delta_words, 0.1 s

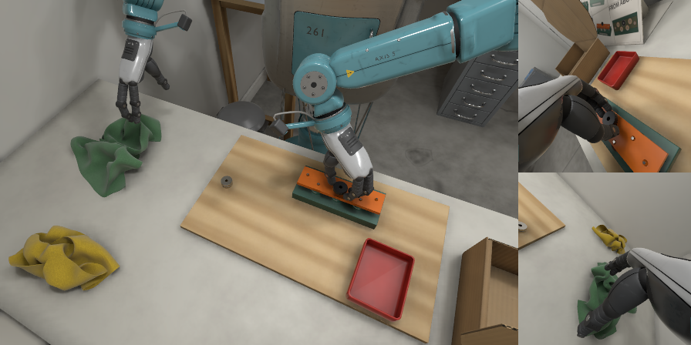R -272 463 524, 0 100 0, -44 0 -90, 96, tips 15 -12 123, 21 106 124, 4 106 125. L 138 510 309, 0 100 0, -69 0 73, 26, tips 14 -25 125, 21 -67 125, 4 -66 125. Base. Camera 592, -4 83 56, 100 5 0

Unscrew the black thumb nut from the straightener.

R right 0 tipaway 0 L cw 28 open 7t500504499i500497500m500496500 B500500500
